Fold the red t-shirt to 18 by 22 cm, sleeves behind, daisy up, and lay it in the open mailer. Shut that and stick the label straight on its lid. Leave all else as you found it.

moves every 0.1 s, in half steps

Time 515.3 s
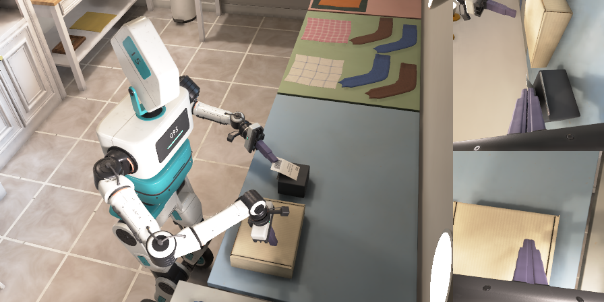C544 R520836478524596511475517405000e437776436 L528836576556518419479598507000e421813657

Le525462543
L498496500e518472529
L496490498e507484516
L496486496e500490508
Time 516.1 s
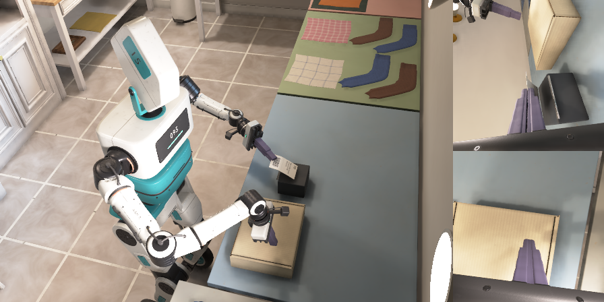C544 R520836478524596511475517405000e437776436 L526831574556518419479598507000e425804666

L491482485e507488510
L489486477e511488511
L488490471e517490511
L487492459e531488514
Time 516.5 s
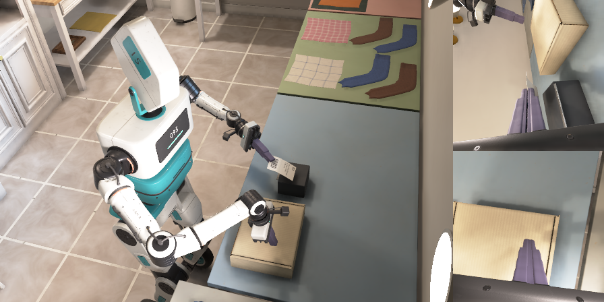C544 R520836478524596511475517405000e437776436 L524828570556518419479598507000e427801668

L485492445
L482492429500498500500
L479492417498498500500
L477494413e624496496
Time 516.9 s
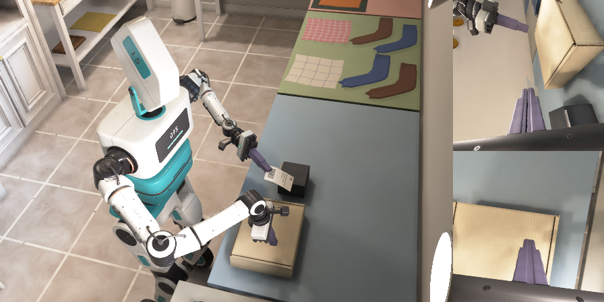C544 R520836478524596511475517405000e437776436 L520826554557517419479598506000e445798672

L477498415500498502500e607520473
L477500419502498502500e575544457
L477500423
L477500427
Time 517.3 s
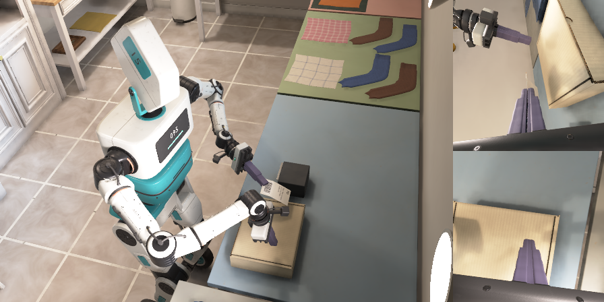C544 R520836478524596511475517405000e437776436 L515826535558517421479598506000e462807664

L480500431
L482502437
L482502441
L483502447
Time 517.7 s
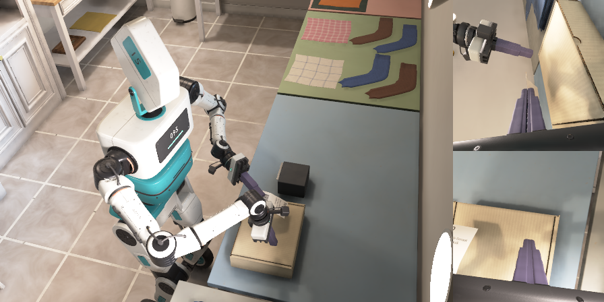C544 R520836478524596511475517405000e437776436 L511826521558517420479598506000e465819651

L485502453
L487502459
L490500465
L492502470
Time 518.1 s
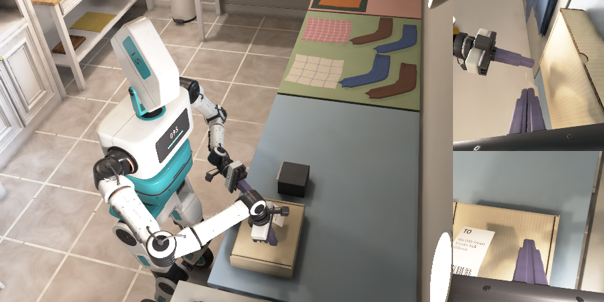C544 R520836478524596511475517405000e437776436 L509827512558517420479598506000e466825641

L492504474
L493502478
L495502480
L495502482
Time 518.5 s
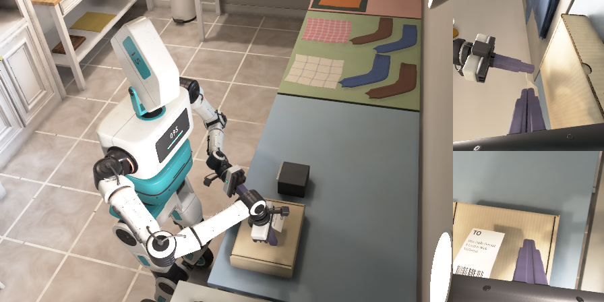C544 R520836478524596511475517405000e437776436 L508827508558517420479597506000e465828636

L495502486
L497502490
hold
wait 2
L502502500
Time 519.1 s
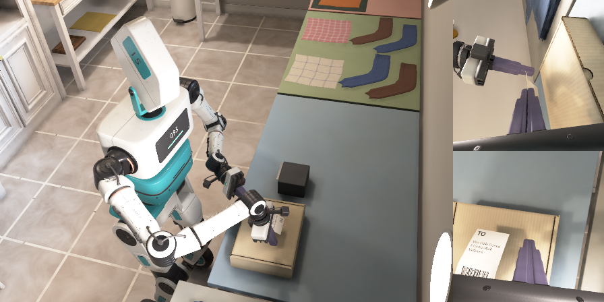C544 R520836478524596511475517405000e437776436 L507828506558518420478597506000e465829633

L502504500
L504506500
L504508500
L504510500
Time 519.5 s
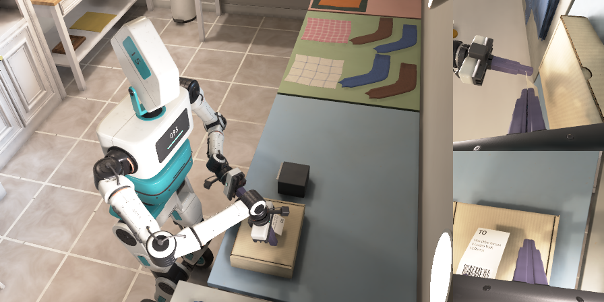C544 R520836478524596511475517405000e437776436 L508829506558517420478597506000e465829634

L504512500
L504514500
R502500502500500500510 L504516500
R502500506500500502506 L504518500
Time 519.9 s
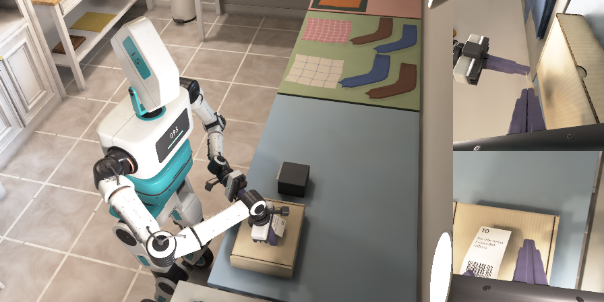C544 R520836479524596511475517405000e437776436 L509832506558517420478597506000e464829634

R505500512498500504508 L504520500
R507500518498500504500 L502520500
R509498521496500506512 L500520502502500502500
R510500527497500508500 L498518502502500504500
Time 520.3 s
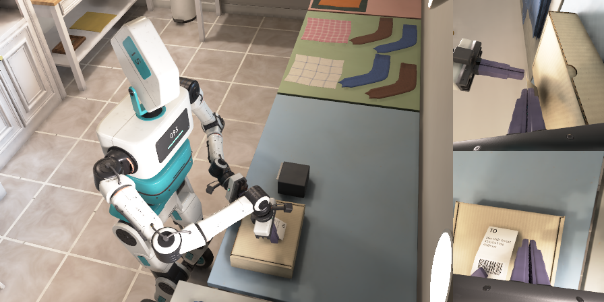C544 R521836482521597509475515404002e442776439 L509836506558518420478597506000e462830634

R512500531495500510520 L496520502502500506500
R510500533495500512500 L494518500502500506500
R512500537495500512505 L494516500502500506500
R510504535495500510500 L494514502
